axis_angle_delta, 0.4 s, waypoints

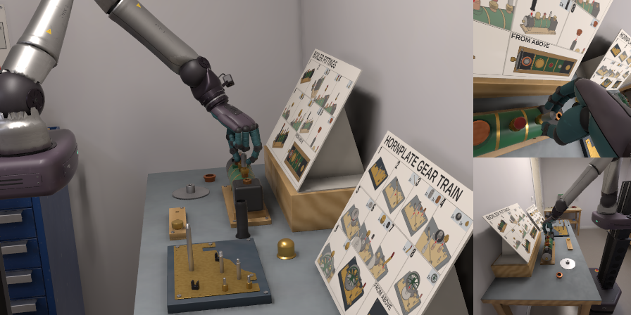R 536 151 143, 0 0 -100, 81 -59 0, 21, tips 15 29 124, 23 65 125, 7 65 125, -10 40 66, -22 39 59. Base. Camera 416 -1392 584, 6 96 -27, 99 -8 -6

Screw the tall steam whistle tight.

position: -0.2 -0.2 0.0; rotation: 0.01 0.00 1.00 50.1; gripper: 2.0; index: 0.0 0.1 0.0; middle: 0.0 0.0 0.0; ring: 0.0 0.0 -0.1; little: 0.0 0.0 0.0
base: 0.0 0.0 0.0
